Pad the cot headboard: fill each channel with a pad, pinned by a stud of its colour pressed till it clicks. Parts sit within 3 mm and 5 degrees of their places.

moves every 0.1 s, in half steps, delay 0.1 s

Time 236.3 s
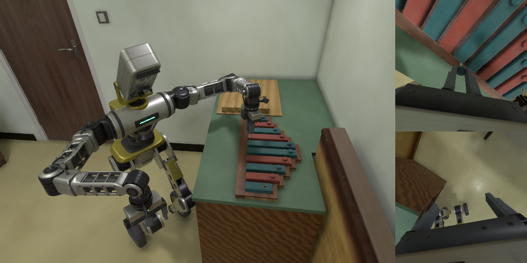C537 R444688376500600500420500439110e375642394 L548687494500600500531500405021e535656561

L509500388e530498395
L509500388e520484400
L509500388e513474399
Re500498500 L509500388498498499500e505476397
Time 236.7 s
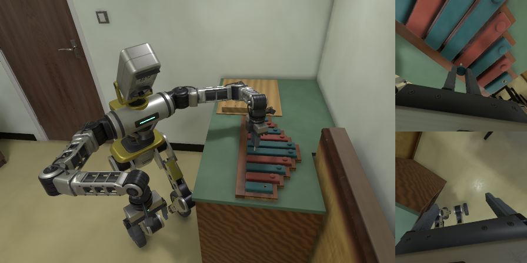C537 R444688376500600500420500439110e375642394 L550687471500600500532501405021e540654538

L511500387
L509502388
L510502391498498499500
L509502398
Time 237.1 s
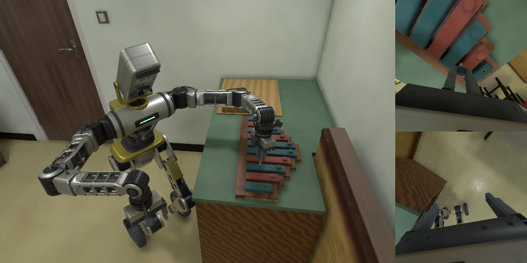C537 R444688376500600500420500439110e375642394 L551687447500600500533500406021e538651515

L509508414
L508514431
L507518451
L506520471
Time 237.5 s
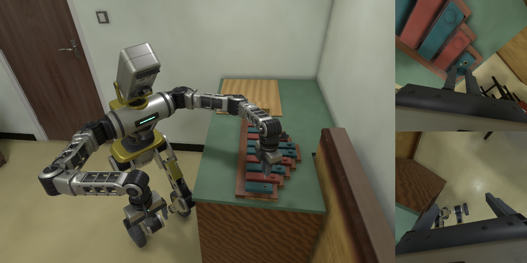C537 R444688376500600500420500439110e375642394 L552689431500600500534500406021e531650499

L503518487
L501512496
hold
hold
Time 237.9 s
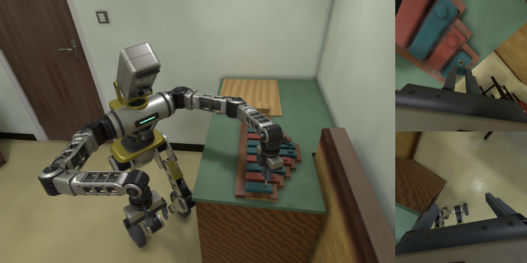C537 R444688376500600500420500439110e375642394 L553692430500600500534500406021e530651497

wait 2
L500508500
L497516500
L497522500
L500524500
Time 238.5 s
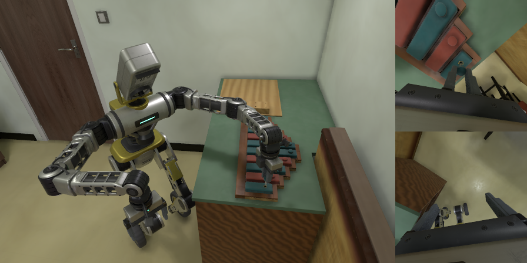C537 R444688376500600500420500439110e375642394 L552694430500600500534500406021e530652497

L500518500
L500506500
hold
hold
L500514500
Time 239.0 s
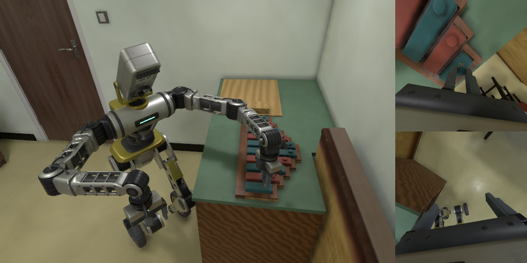C537 R444688376500600500420500439110e375642394 L553697430500600500534500406021e530653498

L500526500
L500532500
L500528500
L500524500
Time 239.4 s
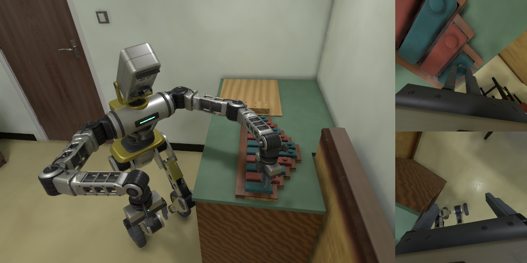C537 R444688376500600500420500439110e375642394 L552702430500600500534500406021e531656498

L500522500
L500520500
L500526500502500501500
L500528500
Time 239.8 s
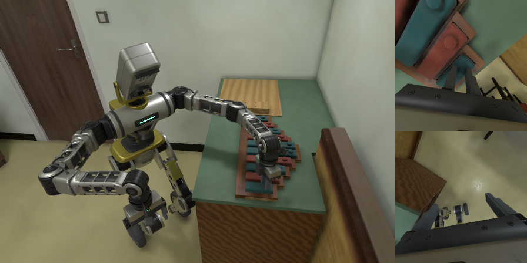C537 R444688377500600500420500439110e375642394 L553704430501600499534499406021e531657498

hold
hold
L500510500
L500496500
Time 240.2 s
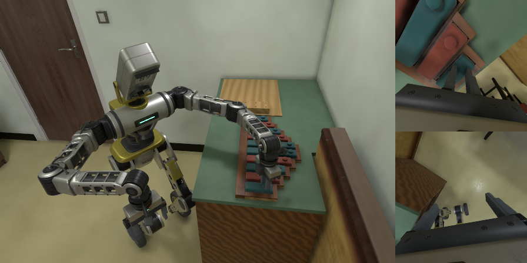C537 R444688377500600500420500439110e375642394 L553704430501600500534499406021e531657498

L498494499
hold
hold
hold
L498492499500500500539
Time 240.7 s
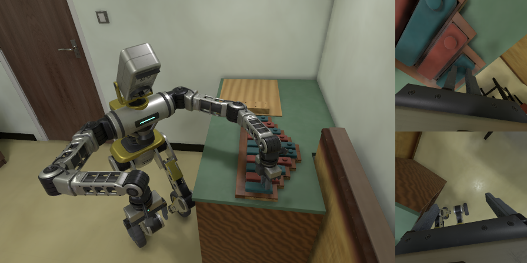C537 R444688376500600500420500439110e375642394 L553704430500600500534500406021e531656498

hold
hold
L502504501
L502502501
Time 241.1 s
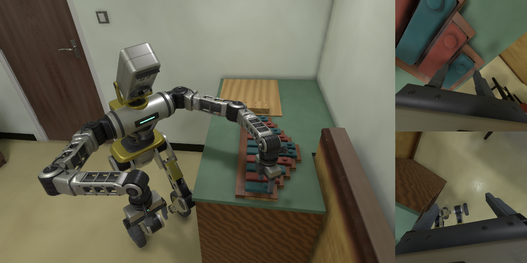C537 R444688376500600500420500439110e375642394 L552702429500600500534500406060e531656498

L500488500
L500470500
L500448500
L500432500
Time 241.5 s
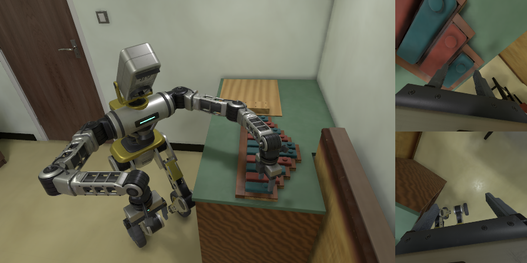C537 R444688376500600500420500439110e375642394 L553698430500600500534500406060e530653497

L500424500
L500422500
L499422502
L499428502
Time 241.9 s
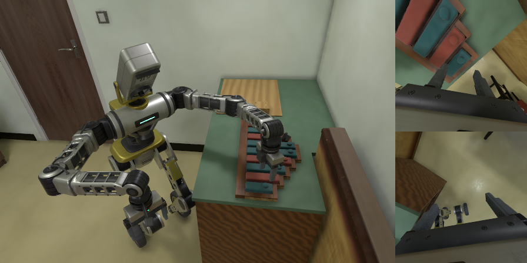C537 R444688376500600500420500439110e375642394 L553682430500600500534500406060e528644495

L500456500
hold
L502500501
hold
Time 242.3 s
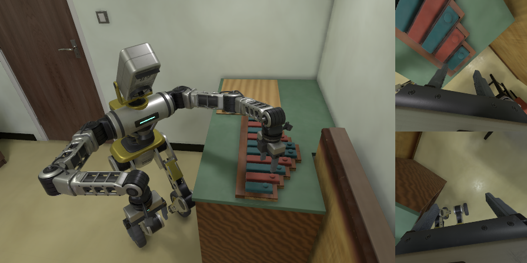C537 R444688376500600500420500439110e375642394 L553674430500600500534500406060e527641494

L500500500
hold
hold
hold
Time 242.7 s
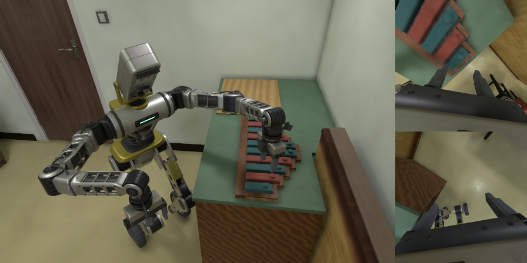C537 R444688376500600500420500439110e375642394 L553674430500600500534500406060e527641494

hold
hold
hold
hold
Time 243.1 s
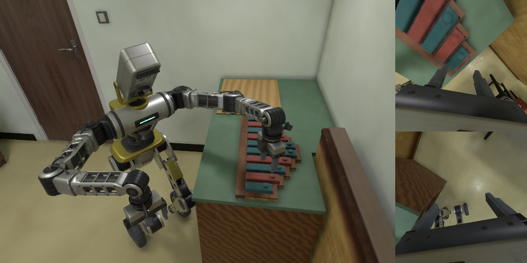C537 R444688376500600500420500439110e375642394 L553674430500600500534500406060e527641494

done
